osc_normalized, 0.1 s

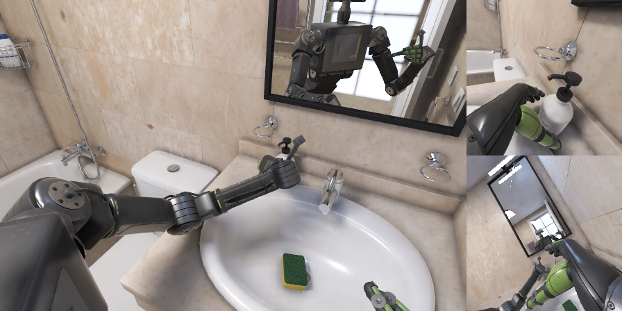R 384 -60 1172, -22 97 -13, 87 25 42, 96, tips 15 -12 123, 21 106 124, 4 106 125, -13 107 122, -28 104 102. L 606 527 922, 62 41 -67, 54 -84 0, 94, tips 15 8 124, 21 -101 126, 4 -101 125, -12 -102 122, -28 -101 104. Camera 243 -158 1492, 22 80 -56, 96 -28 -1

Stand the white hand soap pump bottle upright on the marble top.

[0.003, 0.000, -0.001, 0.000, 0.000, 0.000, -1.00, 0.000, 0.000, 0.000, 0.000, 0.000, 0.000, 0.000, 0.000, 0.000, 0.000, 0.000, 0.000, 0.000, 0.000, 0.000, 0.036, 0.029, -0.017, 0.000, 0.000, 0.000, -0.96, 0.000, 0.000, 0.000, 0.000, 0.000, 0.000, 0.000, 0.000, 0.000, 0.000, 0.000, 0.000, 0.000, 0.000, 0.000]
